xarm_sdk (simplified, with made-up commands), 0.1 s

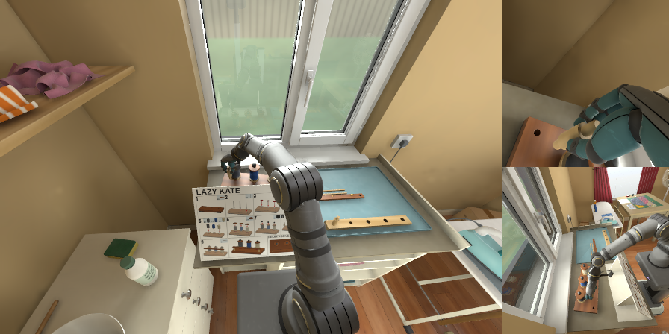R 572 220 163, 0 -1 -100, 56 83 -1, 13, tips 13 27 104, 18 53 106, 3 52 105. Base. Camera 22 154 717, 72 -5 -69, -6 -100 0
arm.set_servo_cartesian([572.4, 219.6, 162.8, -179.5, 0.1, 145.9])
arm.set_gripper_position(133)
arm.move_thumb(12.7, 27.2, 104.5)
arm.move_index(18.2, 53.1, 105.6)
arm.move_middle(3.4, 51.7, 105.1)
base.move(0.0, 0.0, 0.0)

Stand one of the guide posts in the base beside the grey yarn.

arm.set_servo_cartesian([576.1, 254.5, 119.9, -179.7, 0.3, 147.0])
arm.set_gripper_position(3)
arm.move_thumb(14.5, 39.4, 100.6)
arm.move_index(17.3, 44.0, 102.5)
arm.move_middle(3.7, 48.0, 103.8)
base.move(0.0, 0.1, 0.0)
